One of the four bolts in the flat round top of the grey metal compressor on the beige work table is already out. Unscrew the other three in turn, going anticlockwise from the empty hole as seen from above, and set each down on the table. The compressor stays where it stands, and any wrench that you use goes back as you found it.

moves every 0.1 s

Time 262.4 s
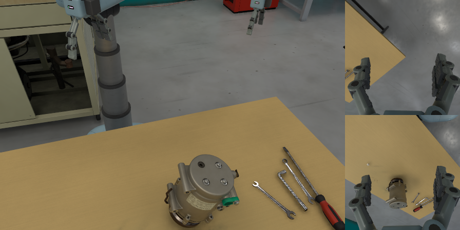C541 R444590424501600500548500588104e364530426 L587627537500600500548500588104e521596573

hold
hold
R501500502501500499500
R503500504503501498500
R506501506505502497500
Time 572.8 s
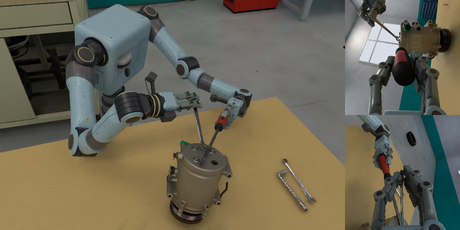C541 R517633421582531548547415474005e425677418 L544666435449478417485597483030e519677540

hold
hold
hold
R498500500499500499500
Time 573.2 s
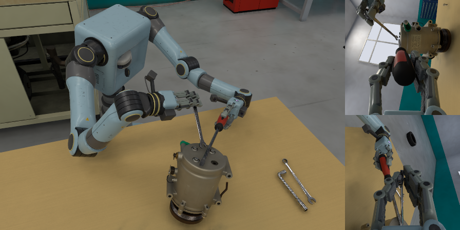C541 R517633422582531548547415475005e425677418 L544666435449478417485597483030e519677540

R496501499497500499500
R493504497494500497500
R490506495492500496500
R488510494490500495500
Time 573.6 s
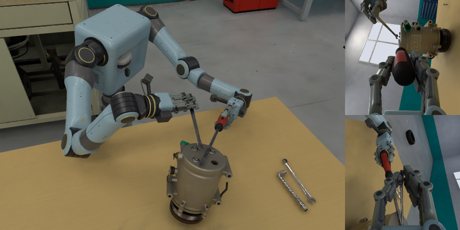C541 R514635420583531545543412482005e420677417 L544666435449478417485597483030e519677540

R487511492489499494500
R487513492488499494500
R487513491489499495500
R489512492491500496500
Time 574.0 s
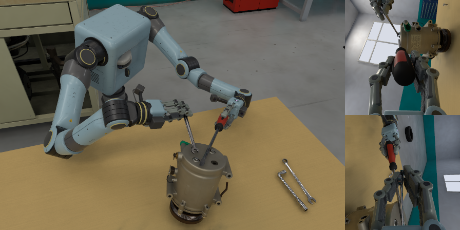C541 R510641417585532541537407496005e406675416 L544666435449478417485597483030e519677540

R491509494493500497500
R495506496496500498500
R497504498498499499500
hold
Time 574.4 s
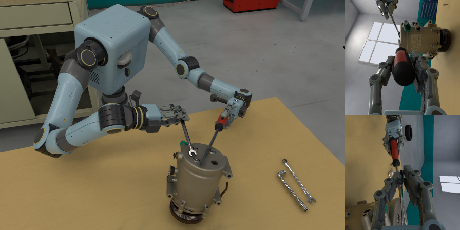C541 R508643415586532540534406501005e399673416 L544666435449478417485597483030e519677540

R499500499499500500500
R499499500
hold
hold
R500500499
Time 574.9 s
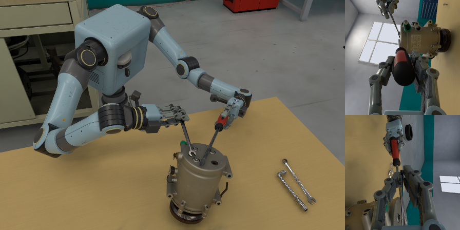C541 R508643415586532540534406502005e399673416 L544666435449478417485597483030e519677540

R501500497
R502499496
R503499495
R503499495
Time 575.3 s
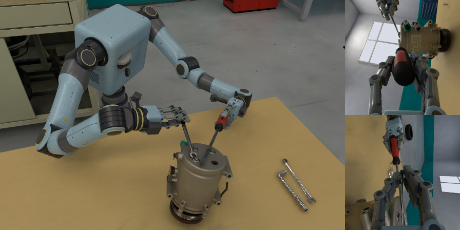C541 R509643413586532540534406502005e401674416 L544666435449478417485597483030e519677540

R503499495
R503498495
R502499496
R501499497
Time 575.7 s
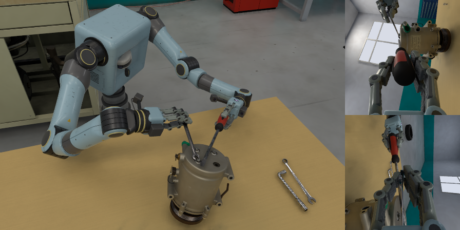C541 R510643412586532540534406502005e405675416 L545666435450478417485597483030e518677540

hold
hold
hold
R500496500503501501500
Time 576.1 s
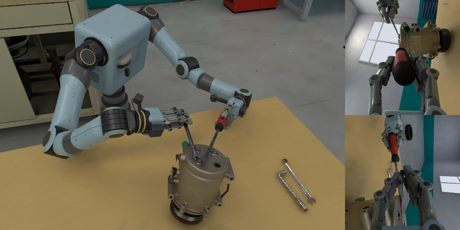C541 R510643411586532540534406501005e405675416 L545666435450478417485597483030e518677540

R501492500505501503500
R502488500508502504500
R503488500508502504500
R503489500507502503500
